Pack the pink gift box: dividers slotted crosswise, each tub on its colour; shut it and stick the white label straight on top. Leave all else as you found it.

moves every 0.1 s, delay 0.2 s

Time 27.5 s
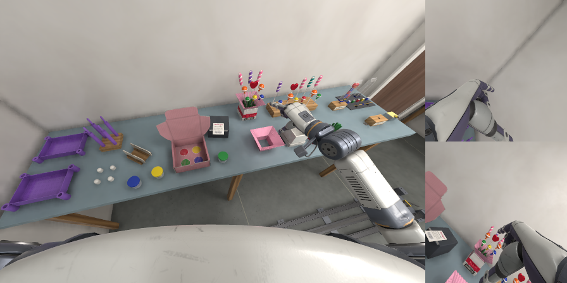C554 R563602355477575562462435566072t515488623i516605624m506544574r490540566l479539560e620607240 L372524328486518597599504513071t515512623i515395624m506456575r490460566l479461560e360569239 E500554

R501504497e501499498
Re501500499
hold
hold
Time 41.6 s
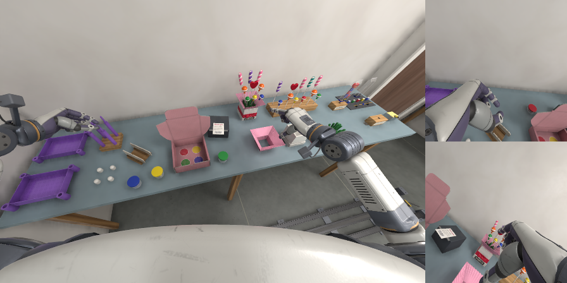C554 R564606352473580554465439571072t515488623i516605624m506544574r490540566l479539560e620606239 L396595338558574533549501413005t515469623i516440624m506456573r490460565l479461559e374598225 E500554

L508559522496526515500
L506557522497526515500
L504555523498526515500
L502551523499525515500
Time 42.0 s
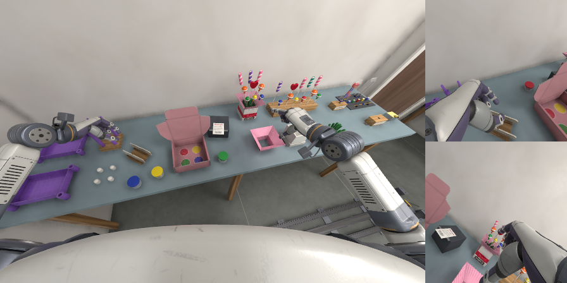C554 R564606352473580554465439571072t515488623i516605624m506544574r490540566l479539560e620606239 L399619345551586509517500401011t515472625i515435625m506456574r490460566l478461559e369592233 E500554

L500546523500525515500
L498538521502523514500
L497528518502520511500
R500500500 L496518513502515508500
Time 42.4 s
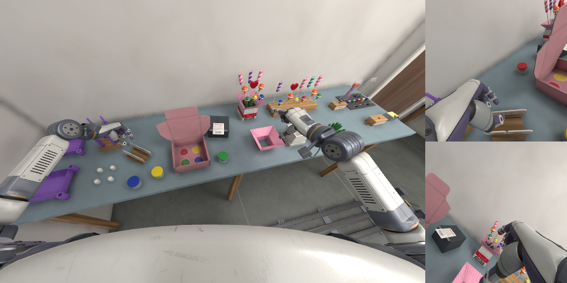C554 R564606352473580554465439571072t515488623i516605624m506544574r490540566l479539560e620606239 L399638352534594493484498401011t515472625i515435625m506456574r490460566l478461559e371595249 E500554

L496510509502510506500
hold
L499501502
hold
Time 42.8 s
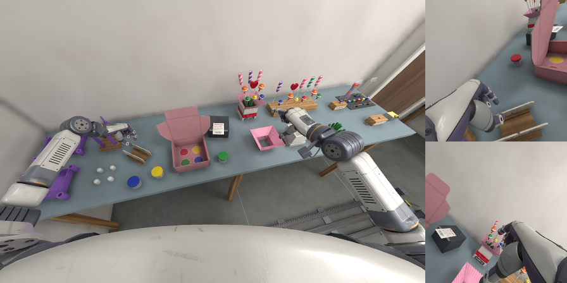C554 R564606352473580554465439571072t515488623i516605624m506544574r490540566l479539560e620606238 L397645357523597490466498406011t515472625i515435625m506456574r490460566l478461559e375598258 E500554

L500500500500500500500
hold
L500501500
L499503500
L499507501
L499511501
L499514501
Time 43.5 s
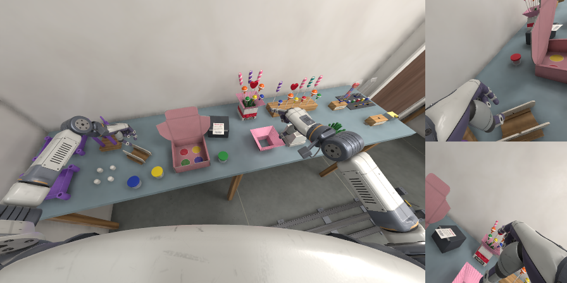C554 R564606352473580554465439571072t515488623i516605624m506544574r490540566l479539560e620606239 L397646357522597490466498406011t515472625i515435625m506456574r490460566l478461559e376598259 E500554

L499517501
L500518501
L500516501
L500512501
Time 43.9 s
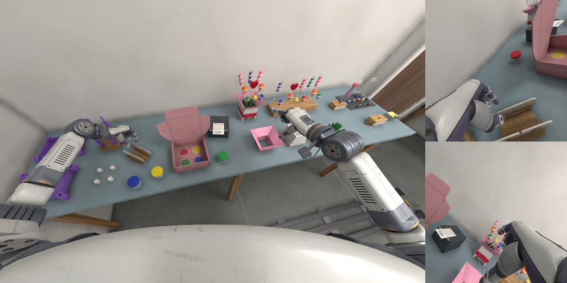C554 R564606352473580554465439571072t515488623i516605624m506544574r490540566l479539560e620606239 L396650358522597490466498406011t515472625i515435625m506456574r490460566l478461559e377600259 E500554

L500509500
L500506500
hold
hold
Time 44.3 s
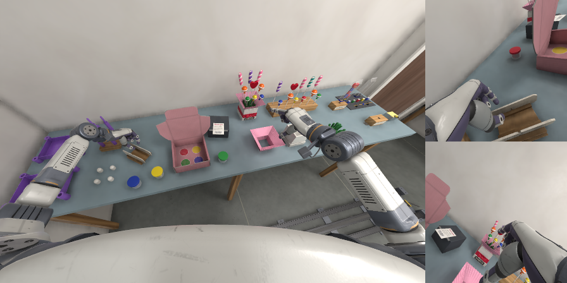C554 R564606352473580554465439571072t515488623i516605624m506544574r490540566l479539560e620606239 L396656358522597490466498406011t515472625i515435625m506456574r490460566l478461559e379602260 E500554

hold
Lt500494500i500504500
hold
Lt500494500i500504500
Lt500495500i500505500
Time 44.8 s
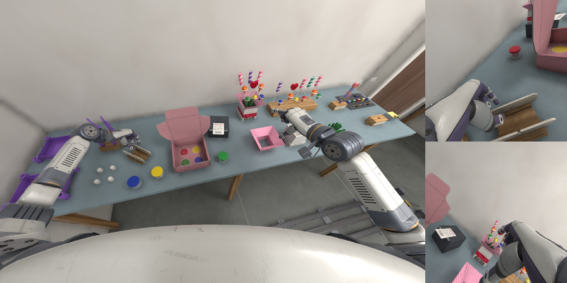C554 R564606352473580554465439571072t515488623i516605624m506544574r490540566l479539560e620606239 L396656358522597490466498406010t515471625i515435625m506456574r490460566l478461559e379603260 E500554

Lt500495500i500505500
Lt500495500i501505500
Lt500495500i501505500
Lt500495500i501505500
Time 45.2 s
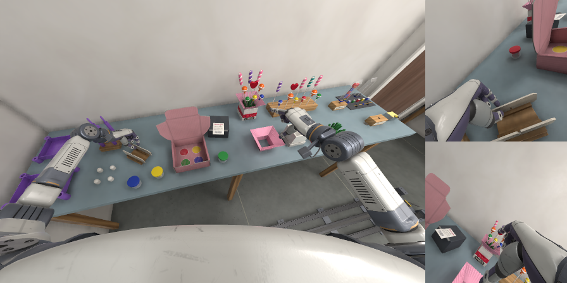C554 R564606352473580554465439571072t515488623i516605624m506544574r490540566l479539560e620606239 L396656358522597490466498406000t515464625i516441626m506456574r490460566l478461559e379603260 E500554

Lt500495500i500505500
L500497500t500496499i500503499
L500494500t501492497i501507497m500500498r500500498l500500499
L502488499499498501500t501489495i502510495m500500497r500500497l501500497
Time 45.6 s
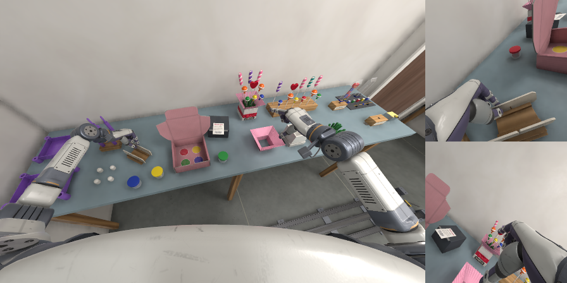C554 R564606352473580554465439571072t515488623i516605624m506544574r490540566l479539560e620606239 L396656358522597490466498406000t515460625i516445626m506456574r490460566l478461559e379602260 E500554

L504482497499494501500t501487495m500500497
L505477494500488500500i501507496m500500497r500500497
L506474491500483500500t501489496m500500497r500500497l501499498
L507475487500477500500t502491497i502510497m500500497l501500498
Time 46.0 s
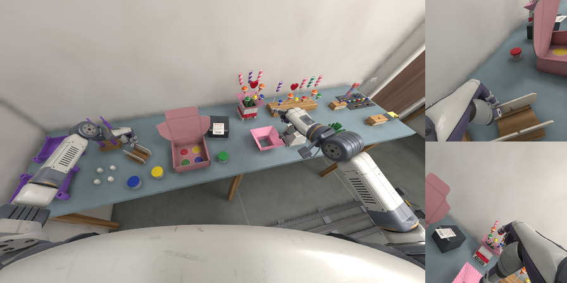C554 R564606352473580554465439571072t515488623i516605624m506544574r490540566l479539560e620606238 L397652358522597490469497405000t515460624i516447626m506456572r490460563l479461557e377601259 E500554

L506477485500473500500m500500497r500500497l500500498
L504483483500470499500i502510496m500500497l500500498
L501487484500470499500e499502477
L499491484500470500500m500500497r500499497l500499498
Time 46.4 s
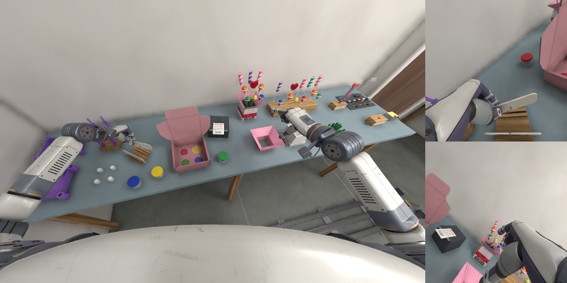C554 R564606352473580554465439571072t515488623i516605624m506544574r490540566l479539560e620606239 L399643354523597497496497400000t515459624i517446626m506456568r490460561l479461555e372597250 E500554

L497494484500470500500
L496496484500469500500
L495498484500469500500m500499498r499499499l500499499
L494500484500469500500
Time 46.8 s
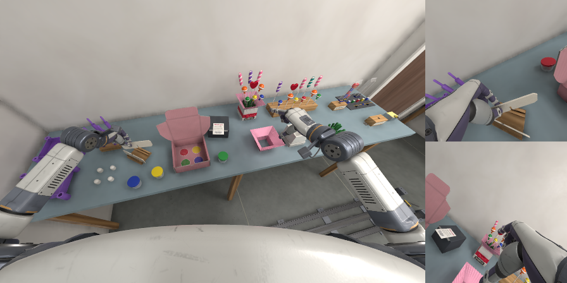C554 R564606352473580554465439571072t515488623i516605624m506544574r490540566l479539560e620606239 L399639348523597506534498406000t515459624i517446625m506456565r490459557l479460552e373599242 E500554

L494503485500470500500
L495506486499470500500r500499499l500499499
L495508488499471500500
L496509490499473500500
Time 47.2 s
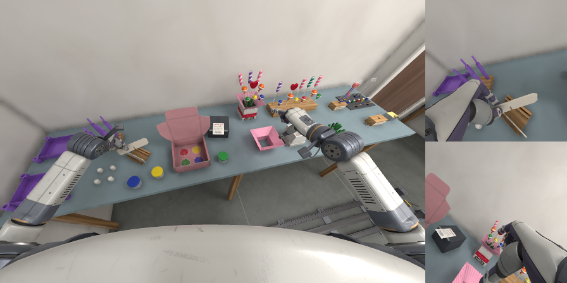C554 R564606352473580554465439571072t515488623i516605624m506544574r490540566l479539560e620606239 L397639342519597515569498427000t515459624i517446625m506455563r490458557l478459551e379606238 E500554

L497509492500477500500
L498507495500483500500
L499506497500488501500
hold
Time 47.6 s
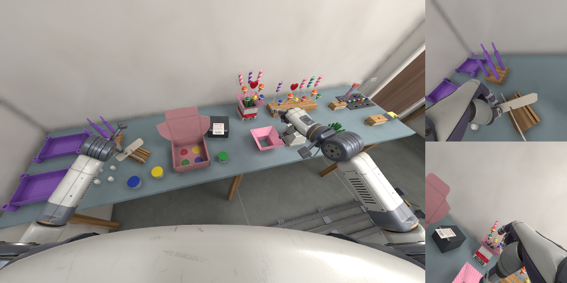C554 R564606352473580554465439571072t515488623i516605624m506544574r490540566l479539560e620606238 L395642338513597521590498456000t515459624i517446625m506455563r490458556l478458551e386614239 E500554

hold
hold
L500501499500499501500
L500501499501499502500
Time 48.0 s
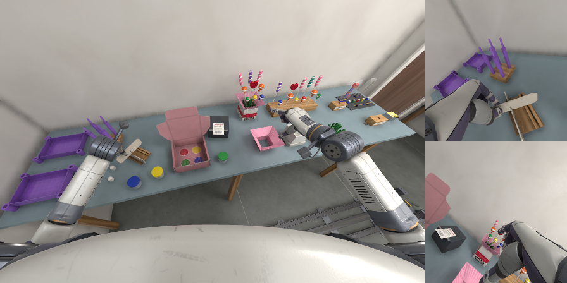C554 R564606352473580554465439571072t515488623i516605624m506544574r490540566l479539560e620606238 L394643337510597522594499466000t515459624i517446625m506455563r490458556l478458551e389617240 E500554

L501503498503498504500
L501504497504497506500
L501506496504497507500
L501506497503498506500e501501495
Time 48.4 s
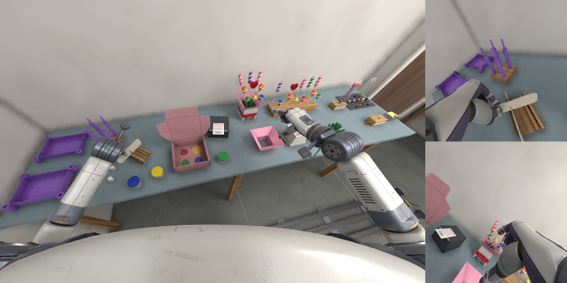C554 R564606352473580554465439571072t515488623i516605624m506544574r490540566l479539560e620606238 L394644337506597524595503467000t515459624i517446625m506455563r490458556l478458551e390617240 E500554

L501508499502499503500e500500496
L500510500
L500513500
L500514499
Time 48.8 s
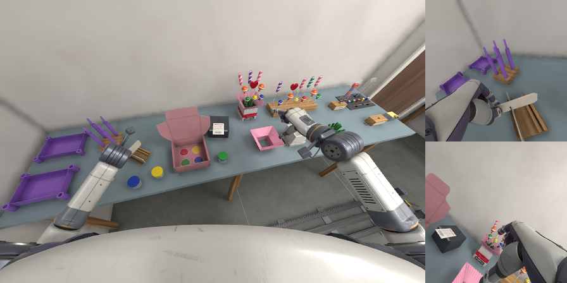C554 R564606352473580554465439571072t515488623i516605624m506544574r490540566l479539560e620606239 L394646336499596528595510470000t515459624i517446625m506455563r490458556l478458551e391618238 E500554

L500514500
L500513500
L500511500
L500507500
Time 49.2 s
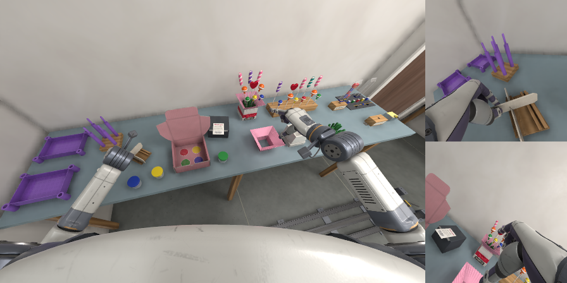C554 R564606352473580554465439571072t515488623i516605624m506544574r490540566l479539560e620606239 L394652336499596528595510470000t515459624i517446625m506455563r490458556l478458551e392619237 E500554

L500504500
hold
hold
hold
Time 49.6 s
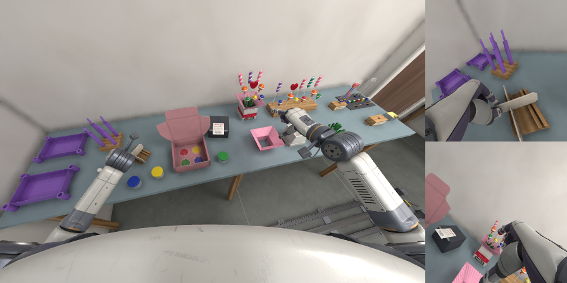C554 R564606352473580554465439571072t515488623i516605624m506544574r490540566l479539560e620606238 L394654336499596528595510470000t515459624i517446625m506455563r490458556l478458551e393619236 E500554

hold
Lt501495499i500505499
Lt501500500i500501500
Lt500502500i500498500
Lt500504500i500496500
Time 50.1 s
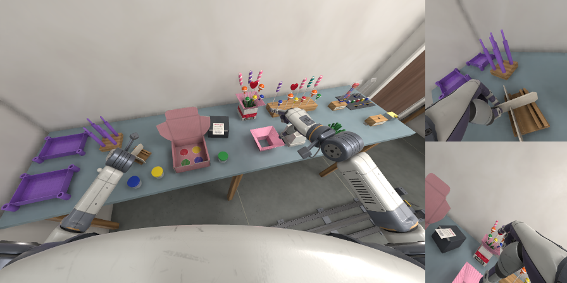C554 R564606352473580554465439571072t515488623i516605624m506544574r490540566l479539560e620606239 L394654336499596528595510470000t515459624i517446625m506455563r490458556l478458551e393619236 E500554

Lt500512499i499489499m500500502r500501502l500501501
Lt500512500i499489500m500503504r500503503l501503503
Lt500509500i499493500m500500505r500502506l501503505
Lm500502506r500501504l501501506
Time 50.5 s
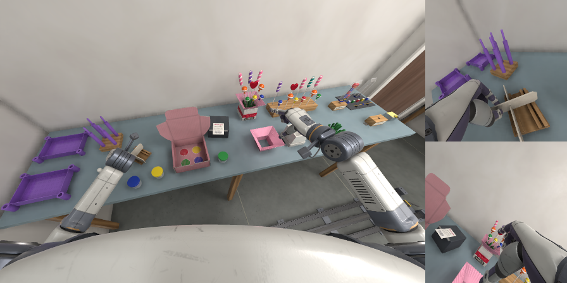C554 R564606352473580554465439571072t515488623i516605624m506544574r490540566l479539560e620606238 L394654336499596528595510470001t515464624i516441625m506455563r490458556l478458551e393619236 E500554

Lm500500507r500500503l500500505
L500499500r500500502
L500497500m500499504r500500502
L500494500r500500502l501500501
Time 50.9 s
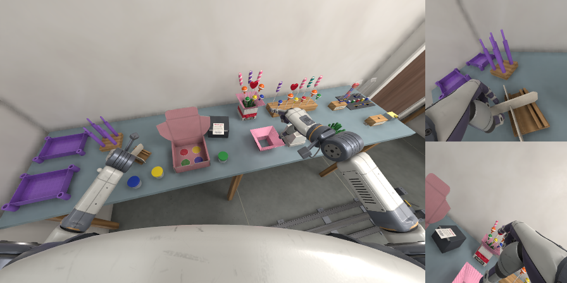C554 R564606352473580554465439571072t515488623i516605624m506544574r490540566l479539560e620606238 L394654336499596528595510470012t515472624i515434625m506457570r490460562l479460557e393619236 E500554

L500490500500501501500r500500502l501500501
L500486501499503501500r500500502
L501483501496508502500r500500502
L502482502494513502500e481485506
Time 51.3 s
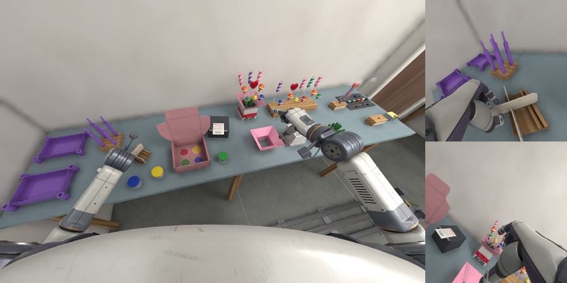C554 R564606352473580554465439571072t515488623i516605624m506544574r490540566l479539560e620606238 L394652336499596528595510470012t515473624i515434625m506457574r490460564l479461559e392619236 E500554

L503485502491519504500
L504488503490523505500
L506492504489525507500
L508494504489526507500
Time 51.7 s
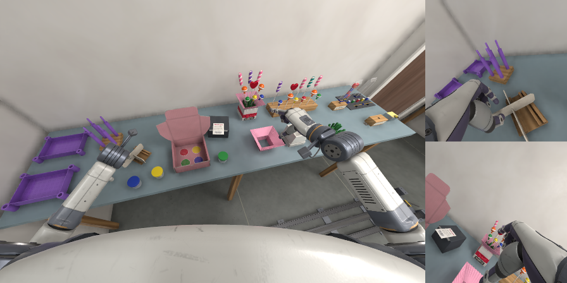C554 R564606352473580554465439571072t515488623i516605624m506544574r490540566l479539560e620606238 L395646336499598521589510455012t515473624i515434625m506457574r490460566l479461559e386614238 E500554

L509496504489527508500
L508497504490527509500
L508498504492527510500
L509499503493526511500e485480507
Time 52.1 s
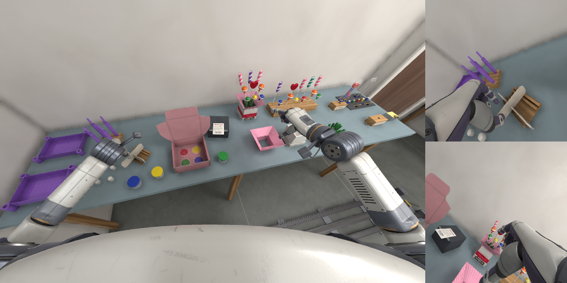C554 R564606352473580554465439571072t515488623i516605624m506544574r490540566l479539560e620606238 L398644337495600507568509427012t515473624i515434625m506457574r490460566l479461559e379607241 E500554

L510500502494526511500
L509501502494526512500
L509504502495527512500
L509504502497527513500
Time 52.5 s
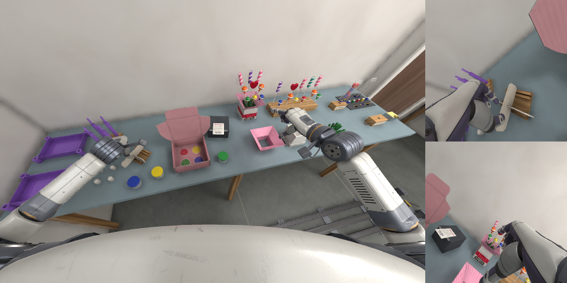C554 R564606352473580554465439571072t515488623i516605624m506544574r490540566l479539560e620606239 L400643338482598501537508408012t515473624i515434625m506457574r490460566l479461559e373599244 E500554

L509506501498526513500
L508507501499526513500
L507508501500525512500
L505509500501523511500
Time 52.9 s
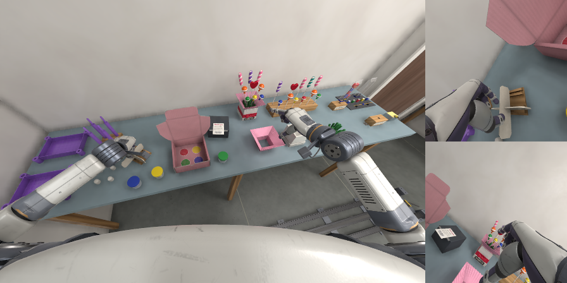C554 R564606352473580554465439571072t515488623i516605624m506544574r490540566l479539560e620606239 L403644339466594505502506400012t515473624i515434625m506457574r490460566l479461559e370594245 E500554

L504508500501518508500
L502506499501512506500
L501503500501507503500
hold
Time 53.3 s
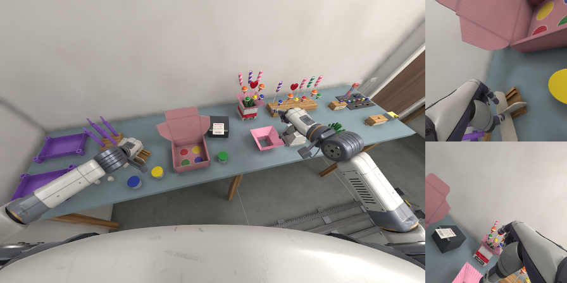C554 R564606352473580554465439571072t515488623i516605624m506544574r490540566l479539560e620606239 L405647340456588517471504404012t515473624i515434625m506457574r490460566l479461559e368590244 E500554

L500501500500501500500
hold
hold
L500503500
L500505500500501500500
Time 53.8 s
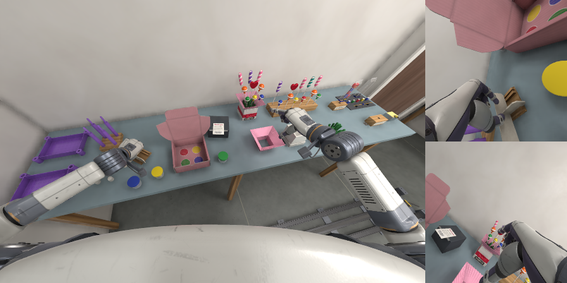C554 R564606352473580554465439571072t515488623i516605624m506544574r490540566l479539560e620606239 L405648340455587521465504406012t515473624i515434625m506457574r490460566l479461559e368589244 E500554

L501510499
L501513499
L500516499
L500516500
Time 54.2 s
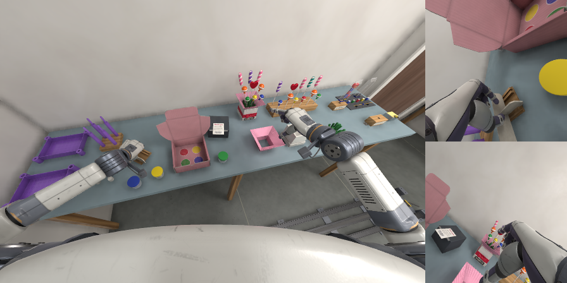C554 R564606352473580554465439571072t515488623i516605624m506544574r490540566l479539560e620606239 L405651340455587521464504407012t515473624i515434625m506457574r490460566l479461559e368590244 E500554

L500513501
L500509500
hold
hold
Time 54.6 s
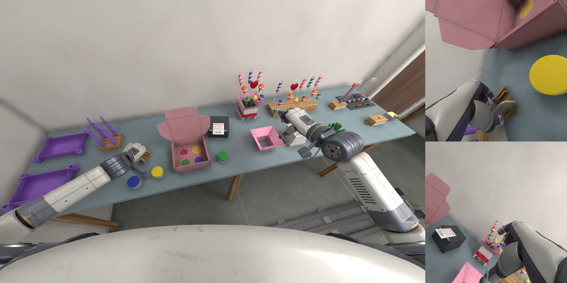C554 R564606352473580554465439571072t515488623i516605624m506544574r490540566l479539560e620606239 L405656340455587521464504407012t515473624i515434625m506457574r490460566l479461559e370593243 E500554

hold
Lt500495500i500505500
hold
Lt500495500i500505500
Lt500496500i500505500
Lt500496500i500505500
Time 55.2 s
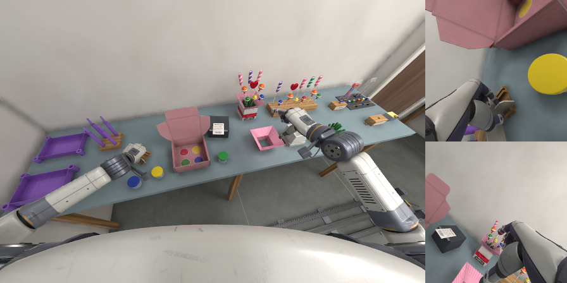C554 R564606352473580554465439571072t515488623i516605624m506544574r490540566l479539560e620606239 L405657340455587521464504407007t515469624i516437626m506457574r490460566l479461559e370594243 E500554

Lt500496500i501505500
Lt500496500i501506500
Lt500496500i501505500
Lt500496500i501505500
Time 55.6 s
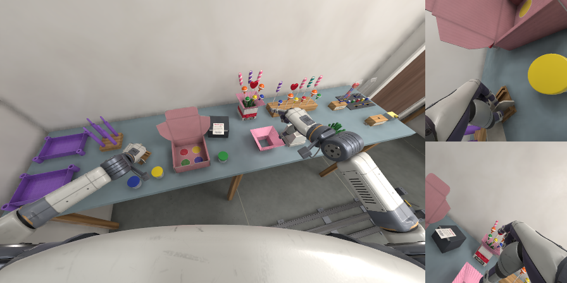C554 R564606352473580554465439571072t515488623i516605624m506544574r490540566l479539560e620606239 L405657340455587521464504407000t515465624i516443626m506456574r490460566l479461559e370594243 E500554

Lt500495500
Lt500497499i500505499
Lt501493497i501509496m500500498r500499498l500500499
Lt501489495i502513494m500500497r500500497l500500497
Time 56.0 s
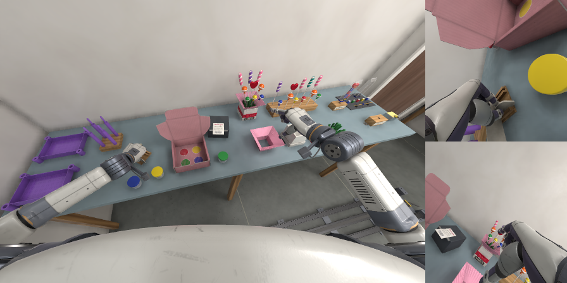C554 R564606352473580554465439571072t515488623i516605624m506544574r490540566l479539560e620606239 L405657340455587521464504407000t515462625i517446626m506456574r490460566l479461559e370594243 E500554

Li502510495m500500497
Li501507497m500500497r500500497
L500498500m500500497r500500497l501499498
L501494500m500500497l501499498
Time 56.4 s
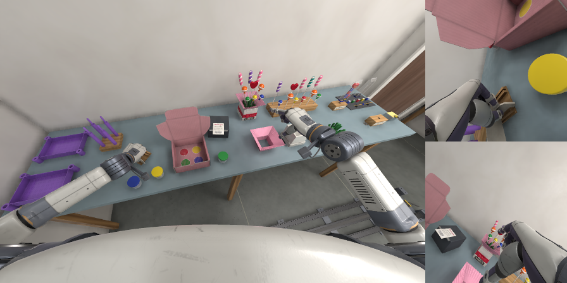C554 R564606352473580554465439571072t515488623i516605624m506544574r490540566l479539560e620606238 L405657340455587521464504407000t515464625i517451625m506456572r490460563l479460557e370594243 E500554

L503487500t502487496i501506497m500500497r500500497l501499498
L508480499500501500500m500500497l500500498
L518473497
L530469495500503500500m500500497r500499498l500500498
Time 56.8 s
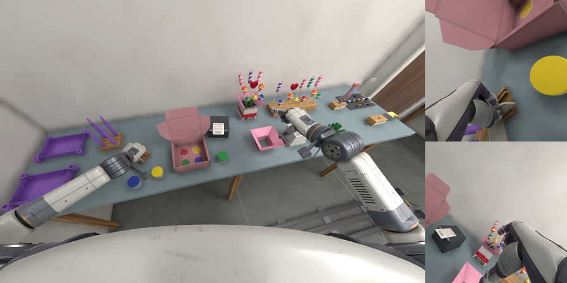C554 R564606352473580554465439571072t515488623i516605624m506544574r490540566l479539560e620606238 L406655340455587521464504407000t515463625i517451625m506456568r490460560l479460555e370593243 E500554

L545470493500507500500
L555474492500512500500
L561479491500519500500m500499498r499499499l500499499e510513517
L562483492500524500500e510510519
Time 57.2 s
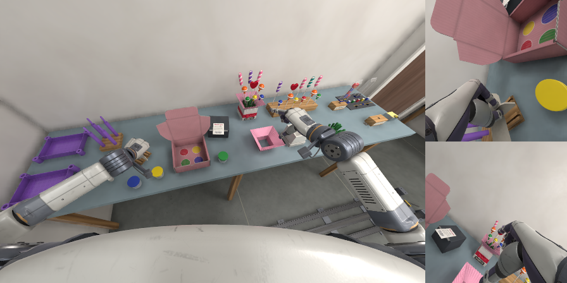C554 R564606352473580554465439571072t515488623i516605624m506544574r490540566l479539560e620606239 L416644338456587523460504408000t515464625i517451625m506456565r490459558l479460552e370594246 E500554

L563488493500529500500
L563492495500530500500i501505498r500499499l500499499
L562496498500531499500
L559500502500530499500
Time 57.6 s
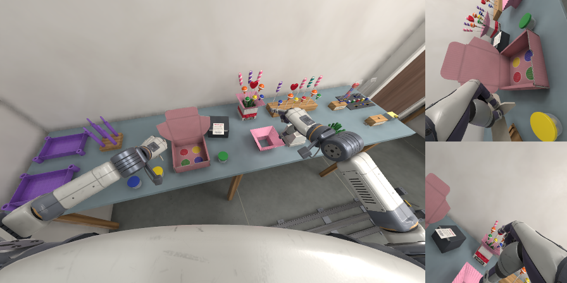C554 R564606352473580554465439571072t515488623i516605624m506544574r490540566l479539560e620606239 L440637336464586535435504424000t515464625i517451625m506455563r490458557l478459552e374599253 E500554

L551504506500527499500
L543507509500523500500
L530509510500516500500
L518508509500510499500
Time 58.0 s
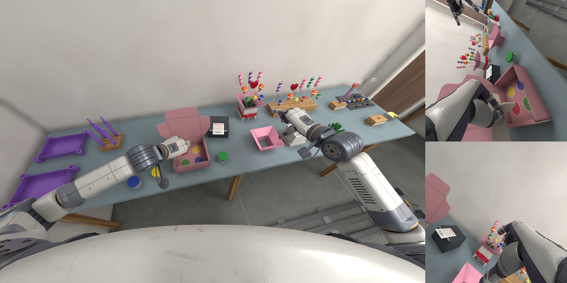C554 R564606352473580554465439571072t515488623i516605624m506544574r490540566l479539560e620606238 L463636336480586546411504454000t515463625i517451625m506455563r490458556l478458551e380603263 E500554

L507505505500505499500
hold
L500501500
Lt503486496r500499500
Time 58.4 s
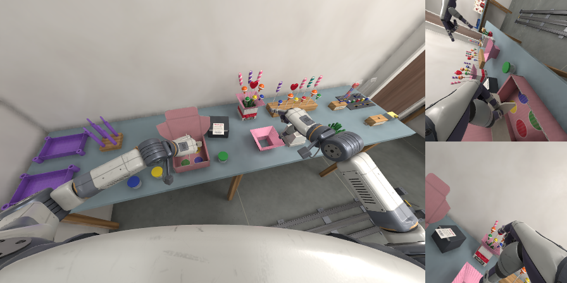C554 R564606352473580554465439571072t515488623i516605624m506544574r490540566l479539560e620606238 L472639340488586549405504469000t515463625i517451625m506455563r490458556l478458551e384604269 E500554

hold
hold
L501502500
L501505499
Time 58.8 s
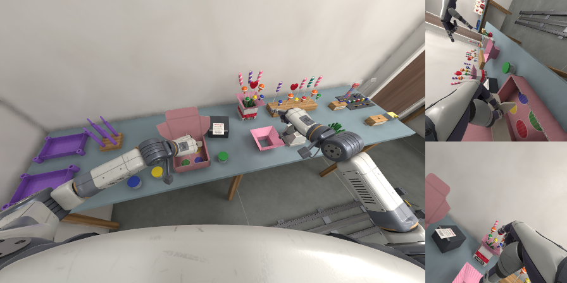C554 R564606352473580554465439571072t515488623i516605624m506544574r490540566l479539560e620606238 L472639340488586549405505469000t516463625i517451625m506455563r490457556l478458551e384604269 E500554

L501510498501499500500
L501515498
L501521499501499500500
L501525499
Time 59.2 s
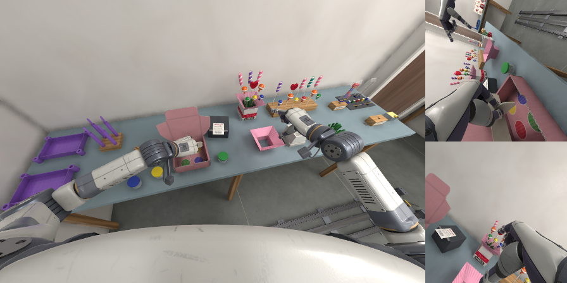C554 R564606352473580554465439571072t515488623i516605624m506544574r490540566l479539560e620606238 L472641340488586549405505469000t516463625i517450625m506455563r490457556l478458551e384605268 E500554

L501527499
L501525500
L500521500
L500516500
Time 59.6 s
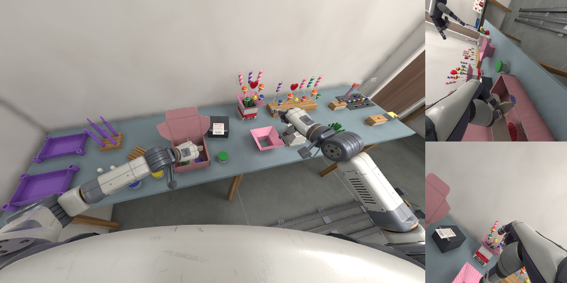C554 R564606352473580554465439571072t515488623i516605624m506544574r490540566l479539560e620606238 L473650339488586550405505468000t516463625i517450625m506455563r490457556l478458551e386608265 E500554

L500511500
L500506500
L500503500t502486495i501505498
hold
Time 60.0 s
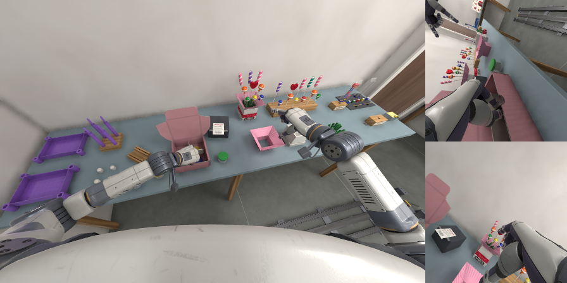C554 R564606352473580554465439571072t515488623i516605624m506544574r490540566l479539560e620606238 L473657339488586550405505468000t516463625i517450625m506455563r490457556l478458551e387610263 E500554

hold
hold
Lt501493498i500503499
Lt500500501i500499500
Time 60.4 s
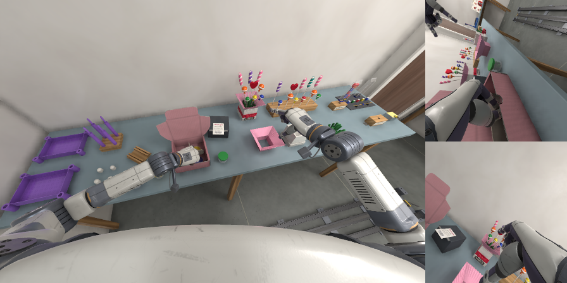C554 R564606352473580554465439571072t515488623i516605624m506544574r490540566l479539560e620606238 L473657339488586550405505468000t516463625i517450625m506455563r490457556l478458551e388610263 E500554

Lt500502500i500498501
Lt500504499i499496501
Lt500509499i498486501m500501503r500501502l500501501
Lt500523499i498476499m500501506r500500504l501502505
